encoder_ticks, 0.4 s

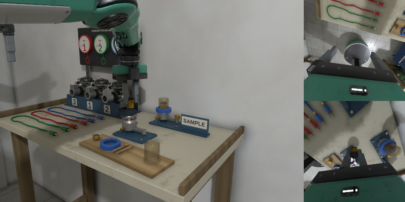R joints 96 11 -112 47 -72 79 -28, 783 -123 103, -1 -1 -100, 87 -48 0, 23. L joints 101 41 -85 112 -77 97 -108, 512 158 253, -1 -1 -100, 0 -100 1, 110. Torso joints 549. Camera 139 -613 296, 82 51 -24, 53 -85 0
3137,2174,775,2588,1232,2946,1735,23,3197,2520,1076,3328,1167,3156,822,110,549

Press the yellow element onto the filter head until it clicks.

3193,2290,742,2808,1229,2909,1820,0,3197,2520,1076,3326,1167,3157,820,110,549
